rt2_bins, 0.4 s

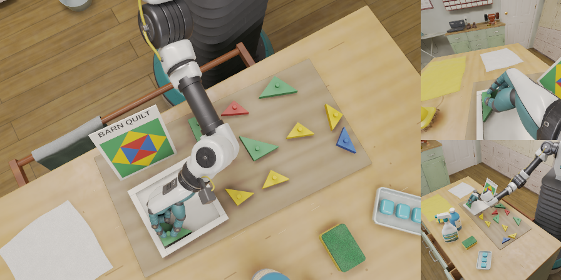R 503 -616 934, 52 -47 -72, -63 -78 5, 0, tips 15 35 124, 16 57 126, 7 44 67, -10 42 59, -22 41 54. Base. Camera 585 -558 1850, -19 17 -97, 68 74 0

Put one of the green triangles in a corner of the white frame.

0 130 125 123 128 128 128 255 128 128 128 128 128 128 128 128 128 128 128 128 128 128 128 128 128 128
